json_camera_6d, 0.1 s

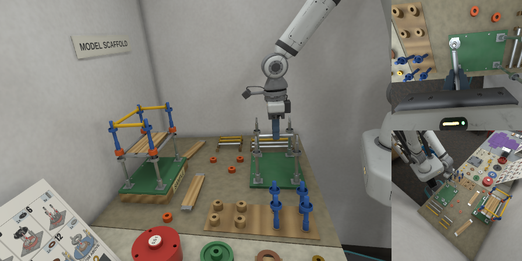R 266 14 775, 14 93 35, 24 -38 90, 11. Base. Camera 1317, -14 -93 -35
{"arm": {"position": [0.266, 0.014, 0.775], "rotation": [-0.960, 0.045, 0.275, 0.239, -0.376, 0.895], "gripper": 0.011}, "base": [0.000, 0.000, 0.000]}

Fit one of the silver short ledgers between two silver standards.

{"arm": {"position": [0.270, 0.035, 0.783], "rotation": [-0.960, 0.043, 0.276, 0.240, -0.378, 0.894], "gripper": 0.000}, "base": [0.000, 0.000, 0.000]}
